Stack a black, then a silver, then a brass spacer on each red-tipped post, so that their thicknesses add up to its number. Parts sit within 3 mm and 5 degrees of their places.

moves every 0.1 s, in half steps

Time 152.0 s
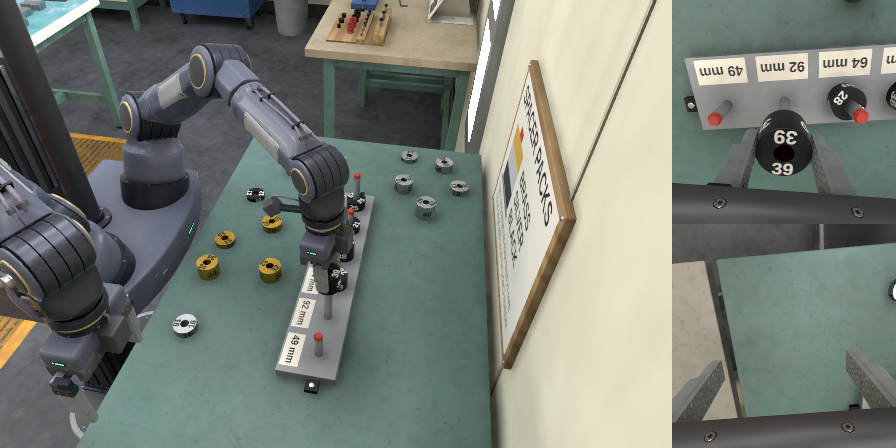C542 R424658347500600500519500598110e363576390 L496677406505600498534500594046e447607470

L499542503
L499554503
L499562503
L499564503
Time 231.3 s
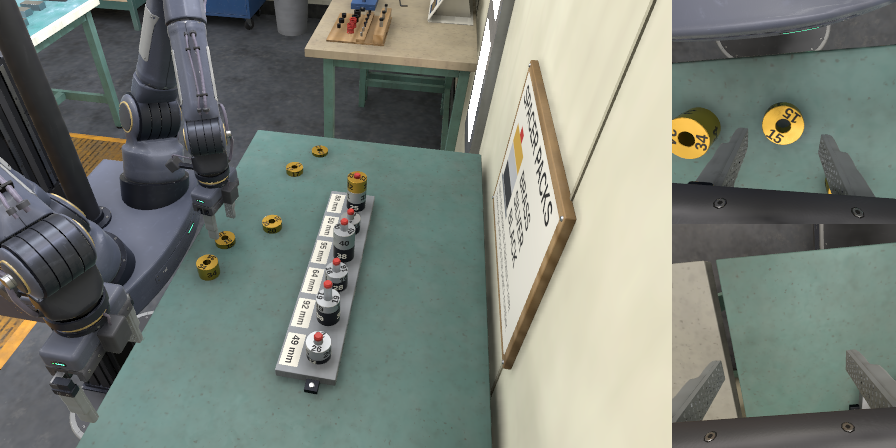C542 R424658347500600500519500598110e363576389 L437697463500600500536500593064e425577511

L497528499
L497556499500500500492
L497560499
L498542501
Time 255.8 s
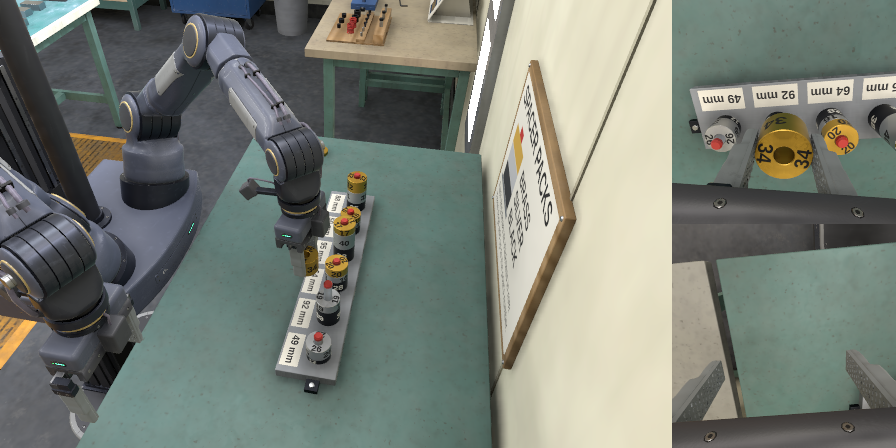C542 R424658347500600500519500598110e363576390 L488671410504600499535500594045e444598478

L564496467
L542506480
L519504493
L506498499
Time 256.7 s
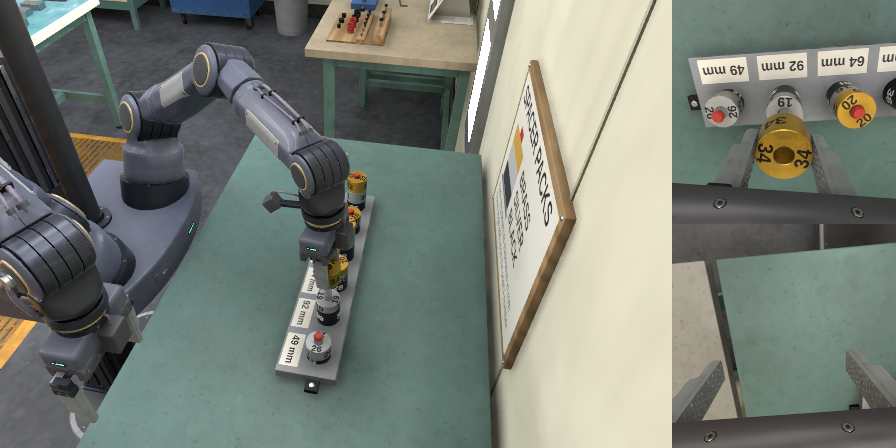C542 R424658347500600500519500598110e363576390 L496674406505600498535500594045e448608471

L499518503
L498522501
L497528502
L498536501
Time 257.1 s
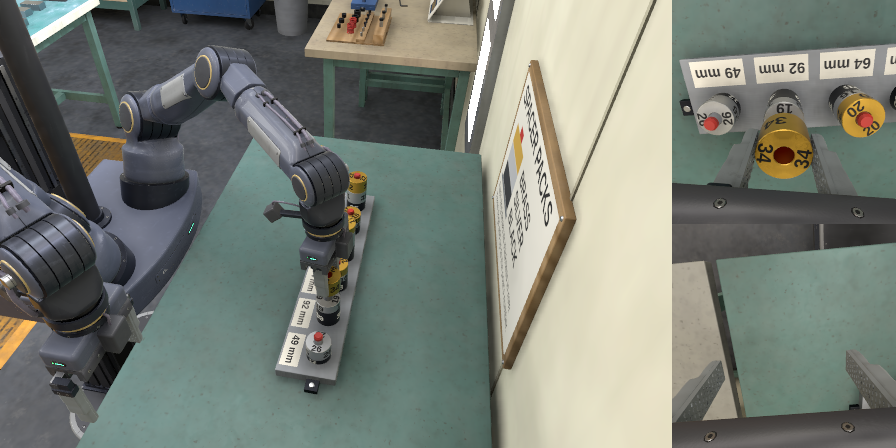C542 R424658347500600500519500598110e363576390 L496680406505600498535500594045e449609471

L498534501
L499526503
L499516503498498501519
hold
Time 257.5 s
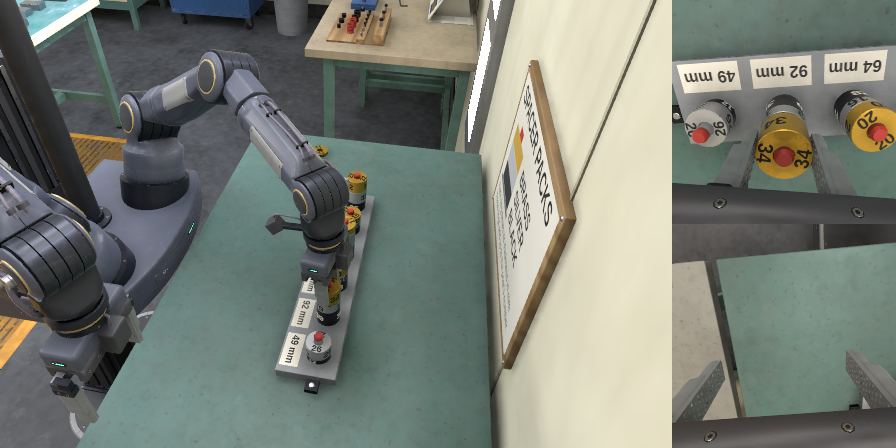C542 R424658347500600500519500598110e363576390 L496686406505600498534500594045e450611470

L498498501500500500500
hold
hold
hold
hold
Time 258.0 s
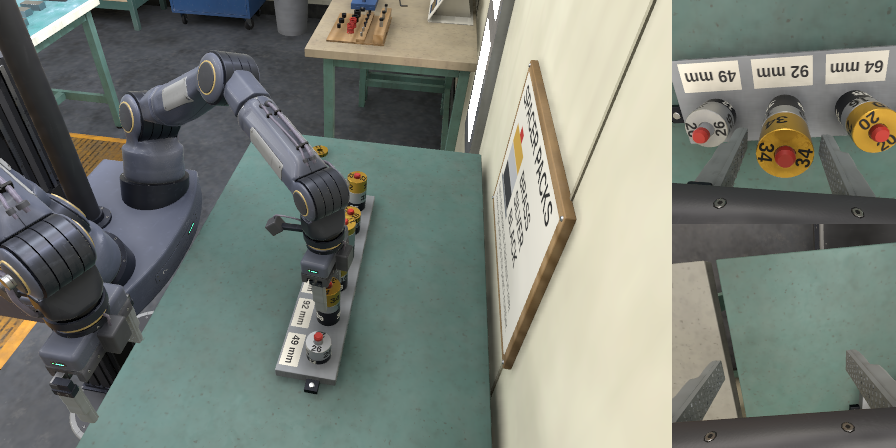C542 R424658347500600500519500598110e363576389 L496686406504600498534500594064e450611470

L498478504
L499458505
L497436515
L495434531
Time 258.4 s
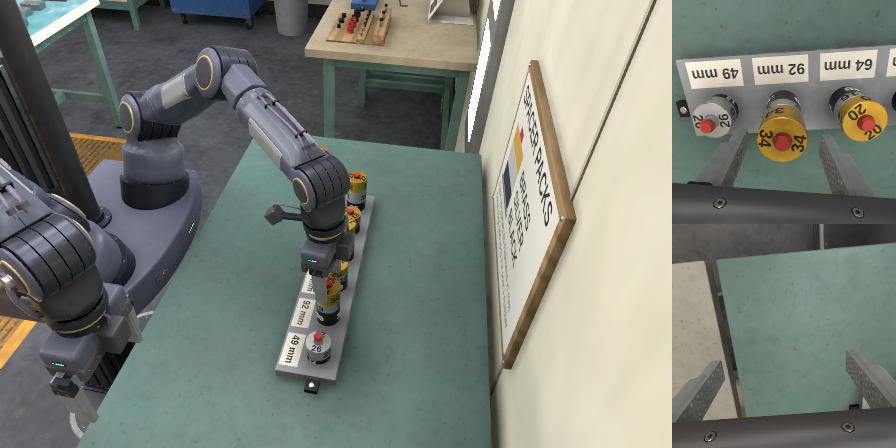C542 R424658346500600500519500598110e363576390 L496679407505600498534500594064e449608472

L494446561499498498500
L495466591
L496488611499496498500e492440593
L495504614501496497500e491450591
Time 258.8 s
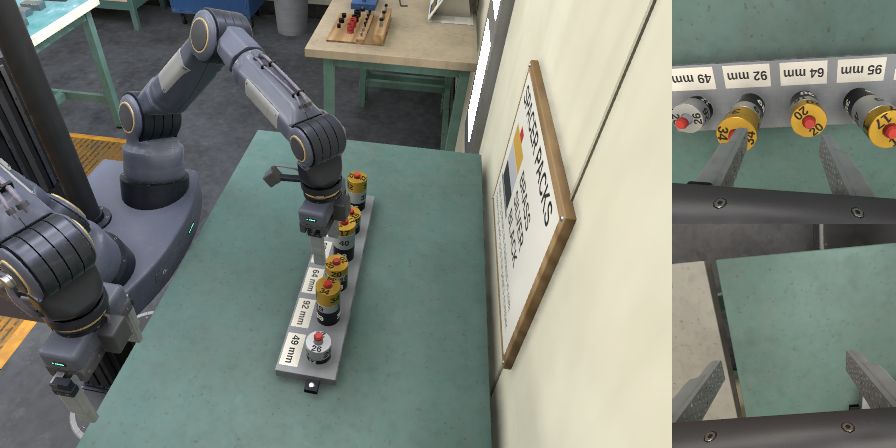C542 R424658347500600500519500598110e363576389 L496672423506600498533500594064e447596486

L494512615501496497500
L494512615500496496500
L494512612
L495514614498496497500
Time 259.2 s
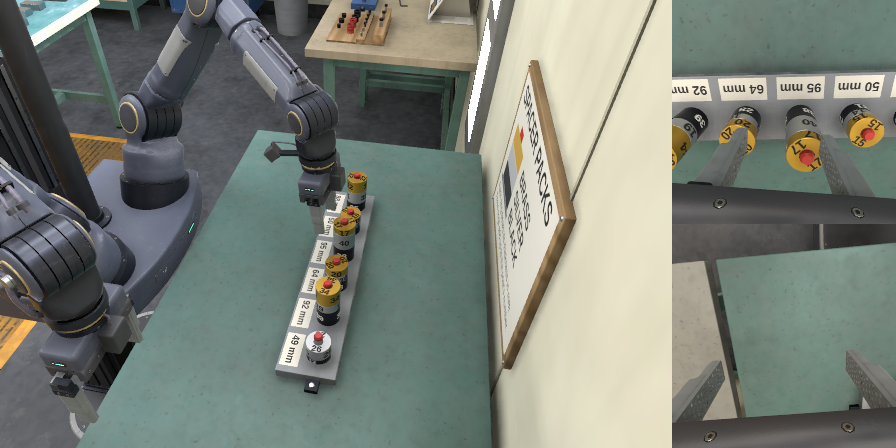C542 R424658347500600500519500598110e363576389 L495674446509600497531500595064e443588504

L494514612
L494514615501496497500
L494516612500496496500
L494518615500494496500
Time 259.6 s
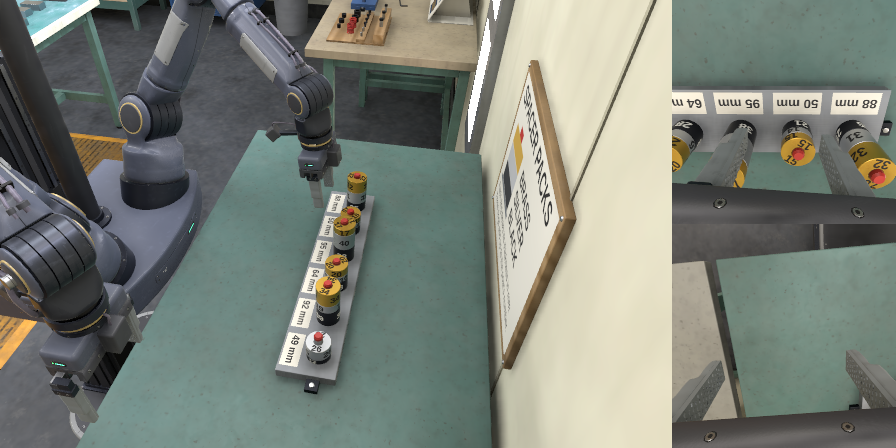C542 R424658347500600500519500598110e363576389 L494677467511599497528500596064e436583519

L493518611500496496500
L495518614500496496500
L495520614498496497500
L493520613499496498500
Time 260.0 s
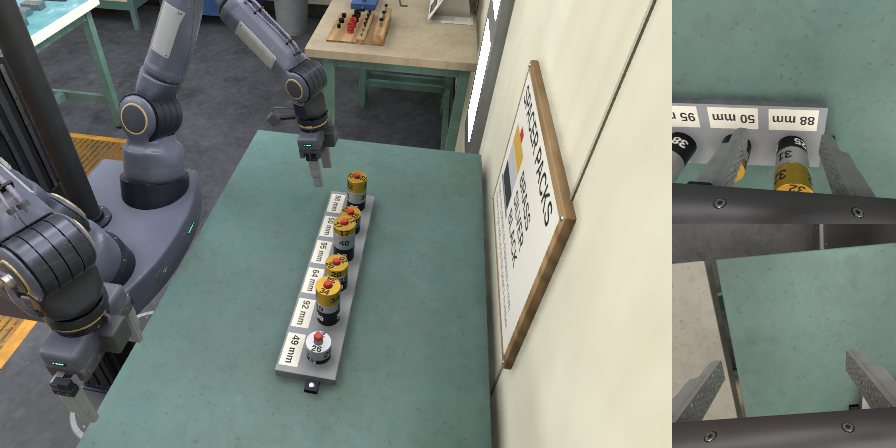C542 R424658347500600500519500598110e363576389 L493682490514599496525500597064e429581530

L493522611501496497500
L494522612500496496500
L494524612500496496500
L494526612500496496500
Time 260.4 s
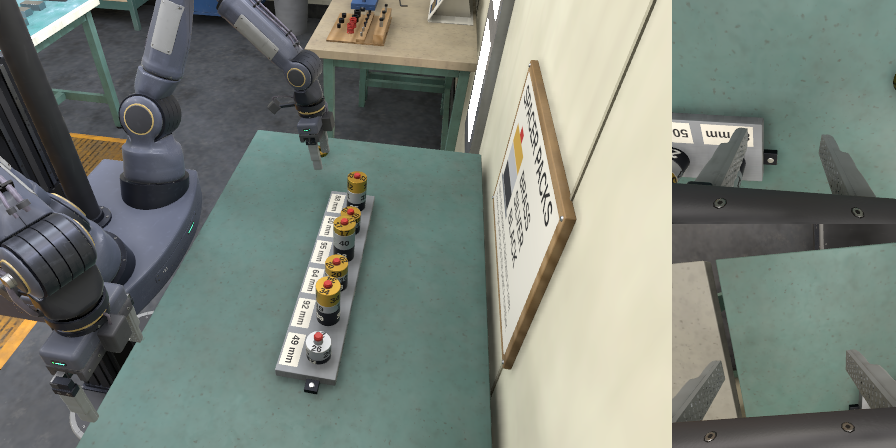C542 R424658347500600500519500598110e363576389 L492687515517598496522500597064e424580538

L494526612501496497500
L495526610501496497500
L495524610500496496500
L494524608
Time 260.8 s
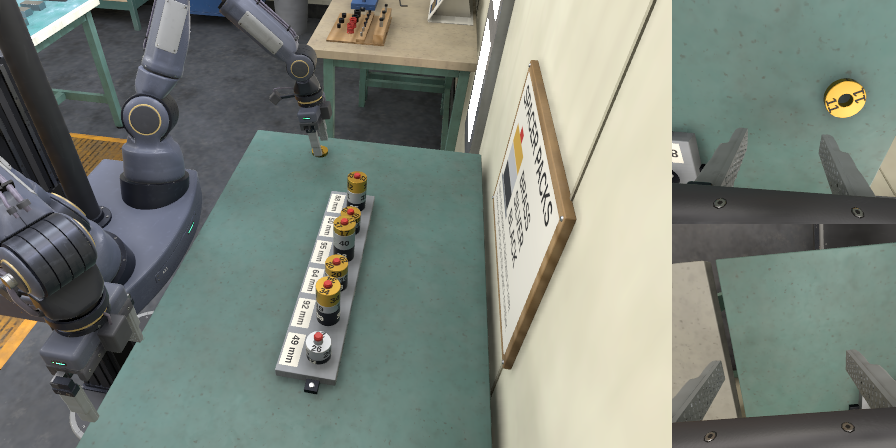C542 R424658347500600500519500598110e363576389 L491692535519598496520500598064e423582544

L493520590499496498500
L494516569
L496508537
L498502513502500499500
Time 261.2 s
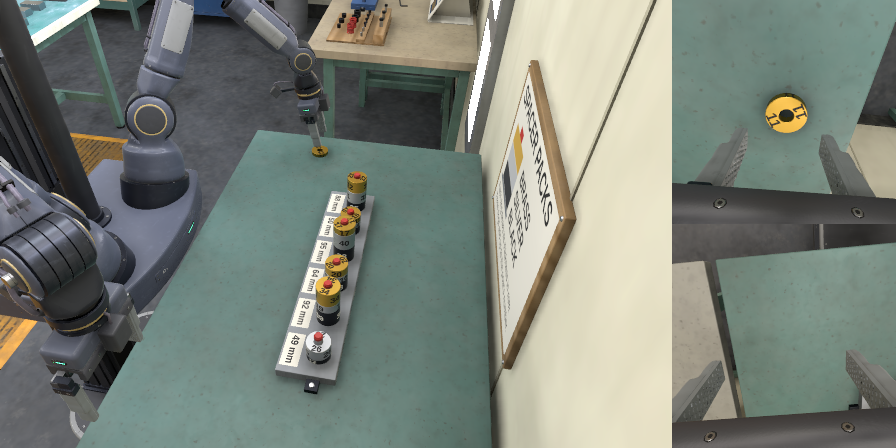C542 R424658347500600500519500598110e363576389 L490696553520598496518501598064e423584548

hold
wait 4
L497498499
hold
hold
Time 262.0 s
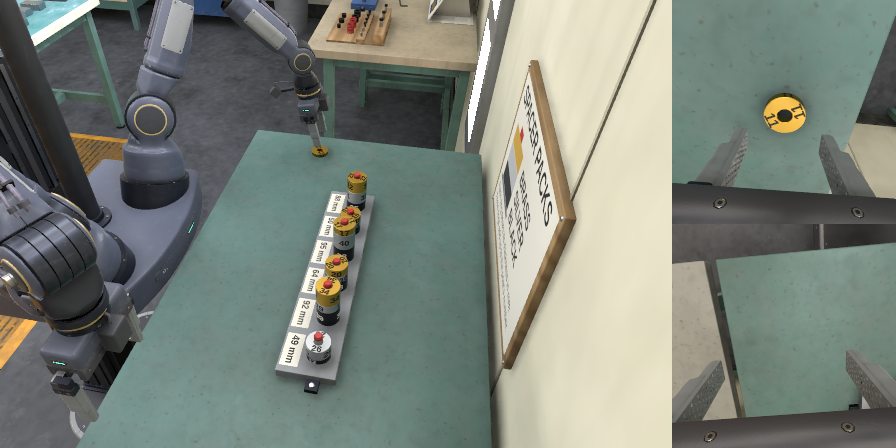C542 R424658347500600500519500598110e363576389 L490696553520598496518500598064e423584548

hold
L497528499
L497556499500500500491
L498560501
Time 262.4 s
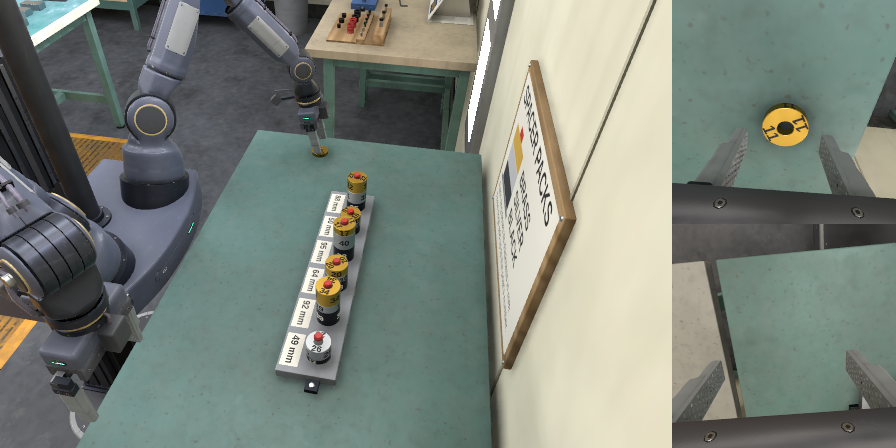C542 R424658347500600500519500598110e363576389 L490704553520598496518500598064e427586548

L498542501
L497520499
L497506499
hold
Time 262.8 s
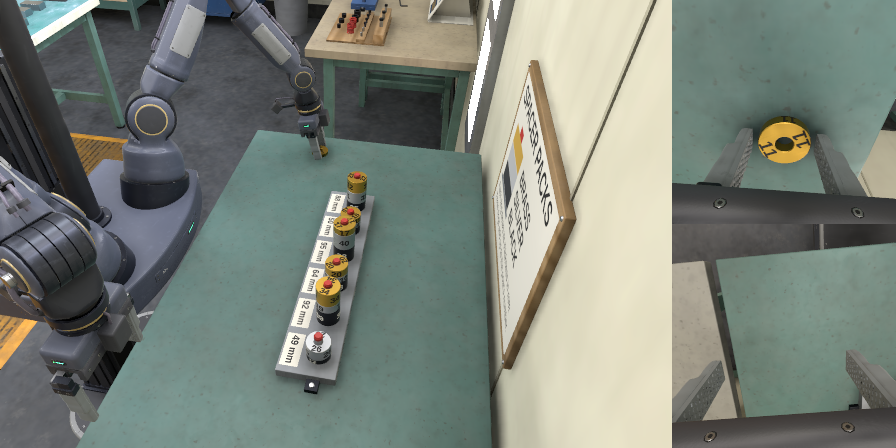C542 R424658347500600500519500598110e363576389 L490708553520598496518500598055e431588549

L498498501500500500469
hold
hold
hold
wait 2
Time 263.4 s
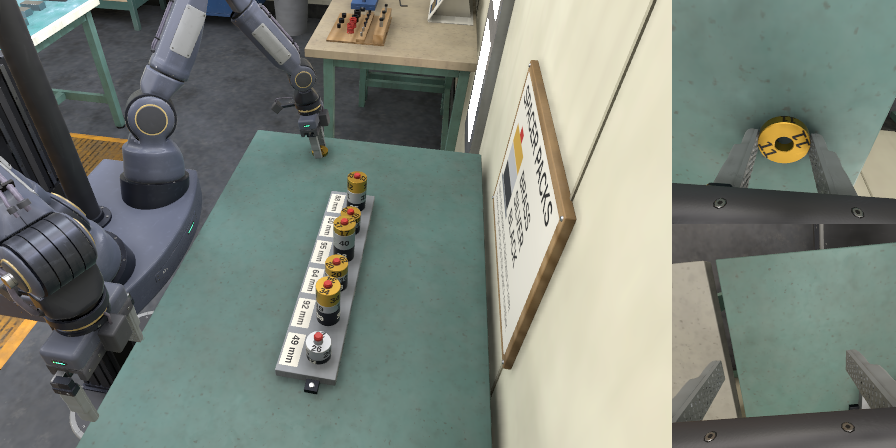C542 R424658347500600500519500598110e363576389 L490708553520598496518500598045e431588550

L499478498
L499454494
L498426478499502498500
L497410460
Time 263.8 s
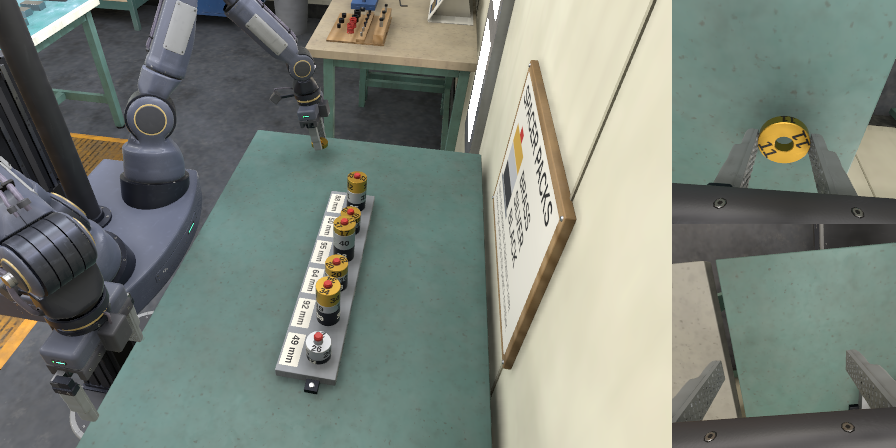C542 R424658347500600500519500598110e363576389 L490697550521598496519500598045e425585548

L499410436500504500500
L500426417500506500500
L501446400500508500500
L500460393500508500500
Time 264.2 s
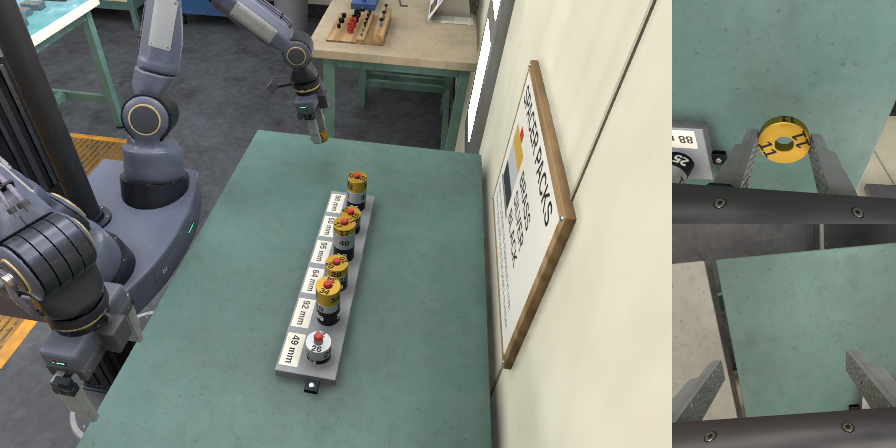C542 R424658347500600500519500598110e363576389 L491683532520598495523500597045e416579543

L500474386500508500500
L500482386498508501500
L500486386498508501500
L499488387500510500500
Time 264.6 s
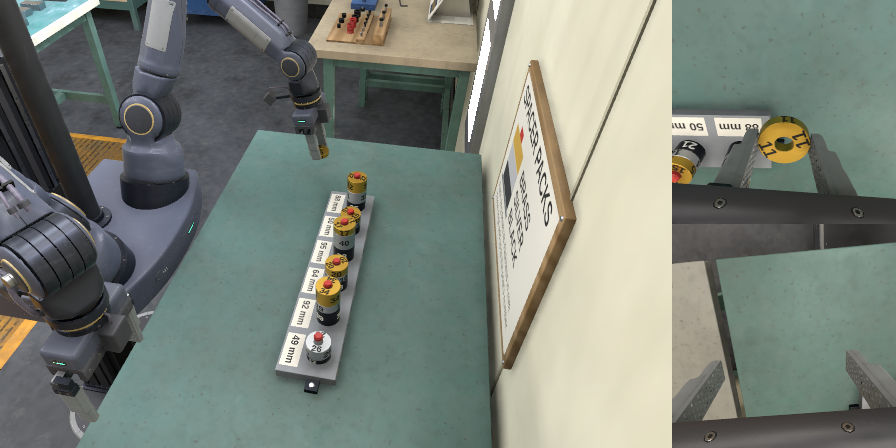C542 R424658347500600500519500598110e363576389 L491680508519598494528500596045e419579538

L499488384499510498500
L499488387499510498500
L499488384499510498500
L500488386498510501500
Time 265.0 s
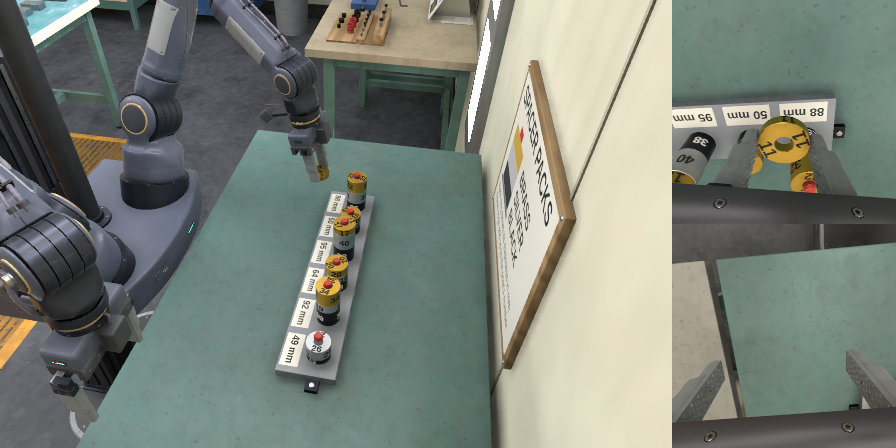C542 R424658347500600500519500598110e363576389 L491678484520598493535500594045e426579531

L500488389498510501500e542512457
L499486384500512500500e542514450
L499488387499510498500
L498486383499510498500
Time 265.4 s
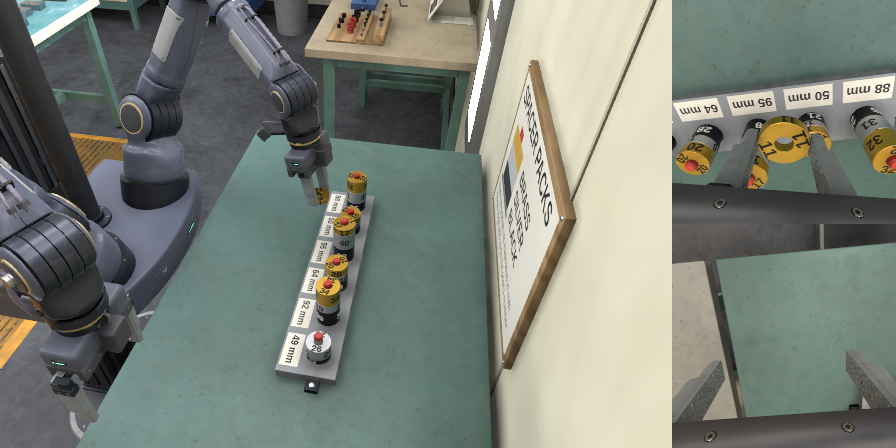C542 R424658347500600500519500598110e363576389 L491676460519598491542500591045e434582520

L499488384500510500500
L500488386500512500500
L500488389497510499500
L500486386497510499500
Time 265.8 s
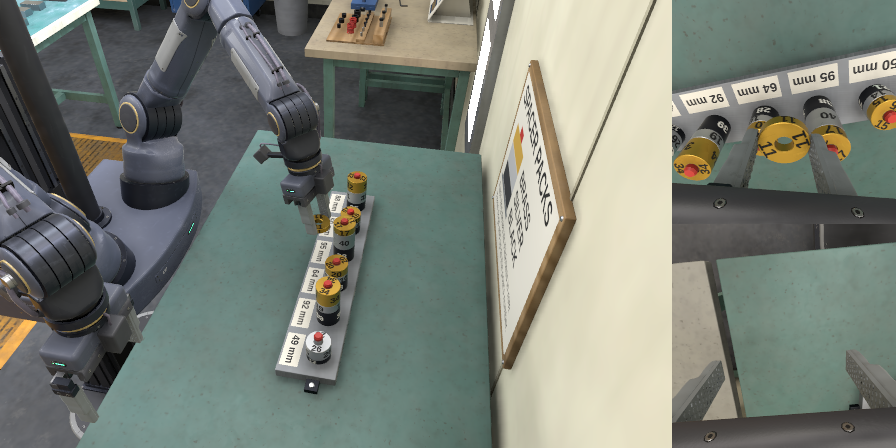C542 R424658347500600500519500598110e363576389 L492673436518598490548500587045e441586505

L499486387499510498500
L499488387500510500500
L499490384500510500500
L500494386499508498500
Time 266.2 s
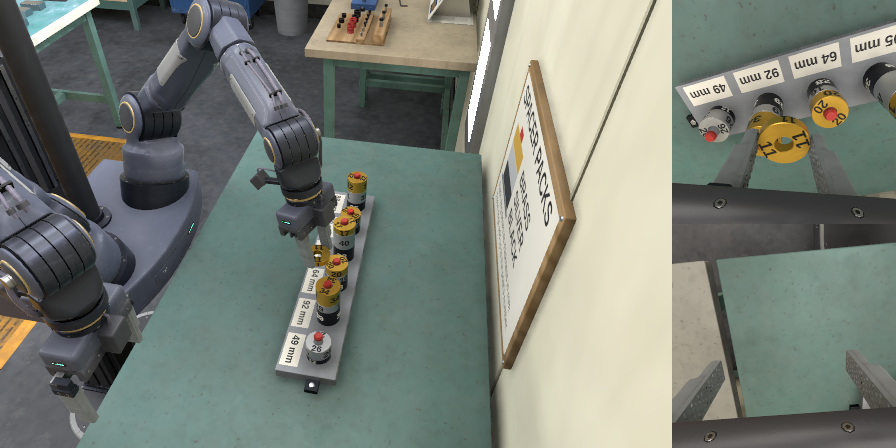C542 R424658347500600500519500598110e363576389 L492671412517598489555500584045e445594488

L499500387499508498500
L499508392497508499500
L500528402497508499500
L501546416
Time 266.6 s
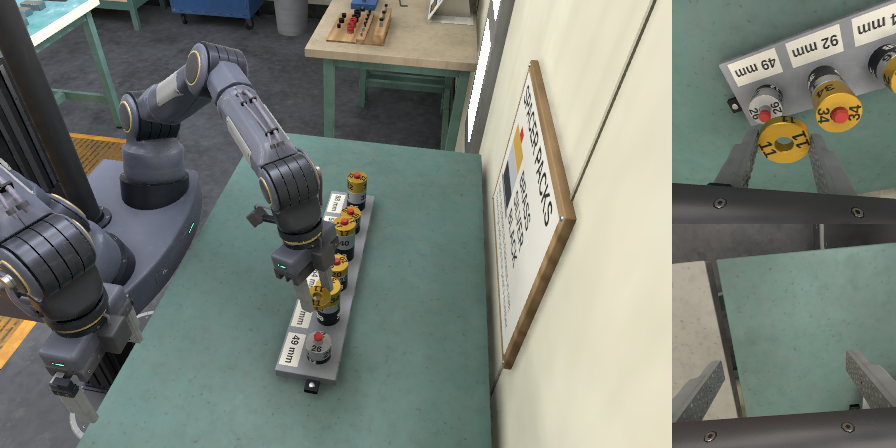C542 R424658346500600500519500598110e363576390 L492675390516598488559500581045e446607469

L502558443499504498500
L500554472
L500532496
hold
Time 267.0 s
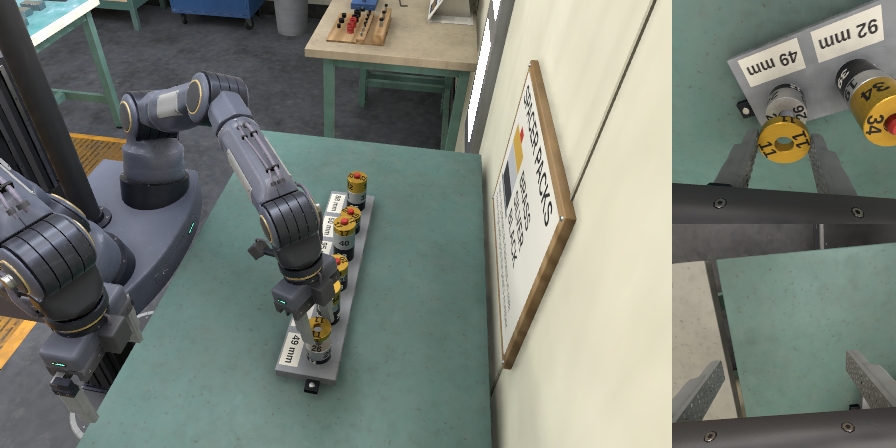C542 R424658347500600500519500598110e363576390 L492685384517598488560500580045e446617461

hold
L499498503
hold
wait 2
L499498505
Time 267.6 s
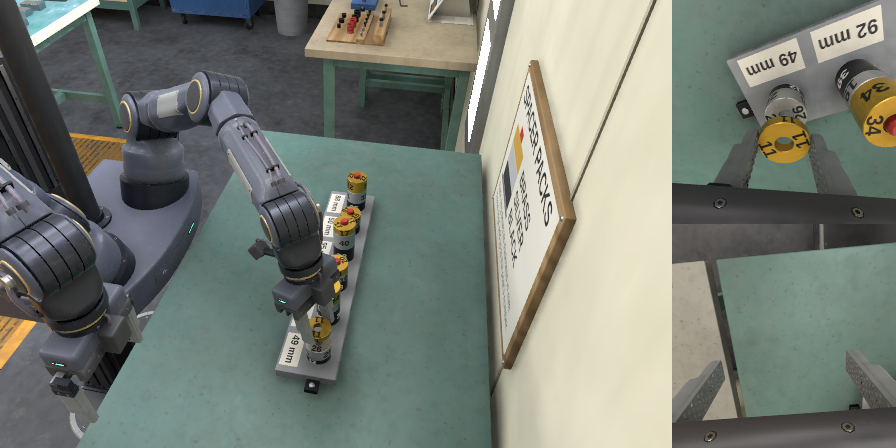C542 R424658347500600500519500598110e363576390 L492685384517598488560500580045e446617461

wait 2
L499496503
hold
L499502503
L499512503
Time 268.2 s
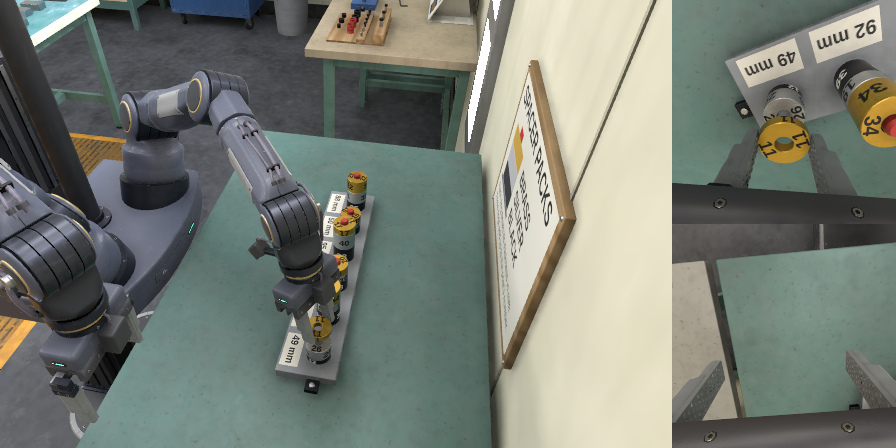C542 R424658347500600500519500598110e363576390 L492685385517598488560500580045e446617461

L498518504
L497520502
L497520502
L499522503
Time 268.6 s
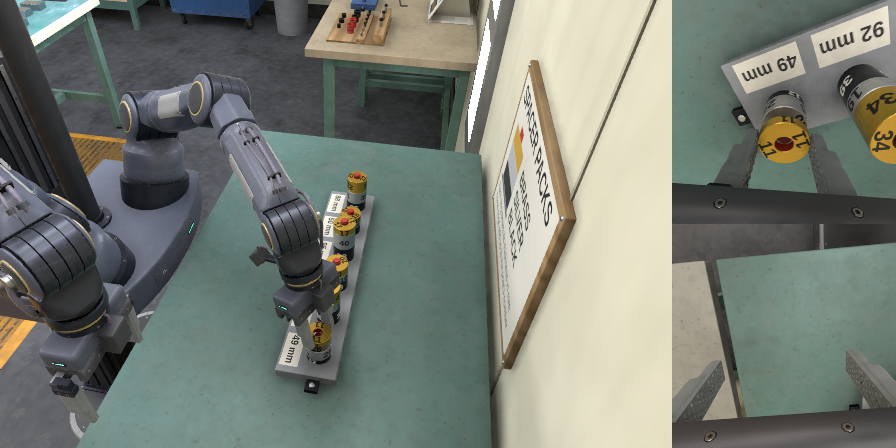C542 R424658347500600500519500598110e363576390 L492690385517598488560500580045e447618461

L499518503
L499512503
L498506501500500500519
hold
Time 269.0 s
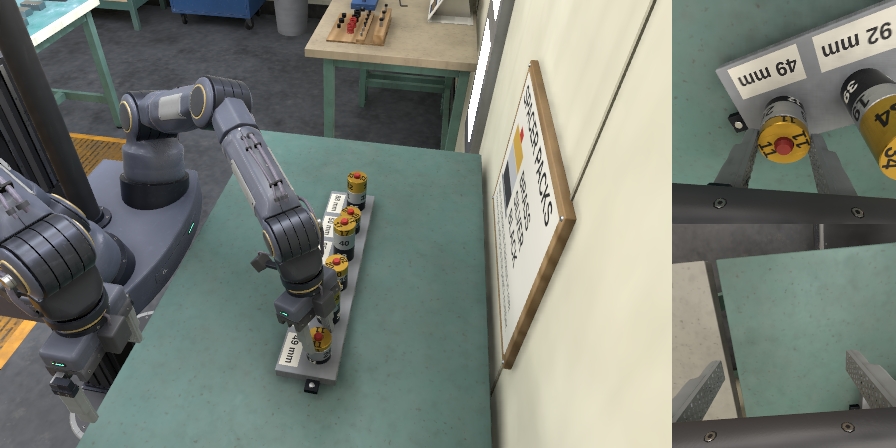C542 R424658347500600500519500598110e363576390 L492693385516598488560500580045e447619460

hold
hold
hold
hold
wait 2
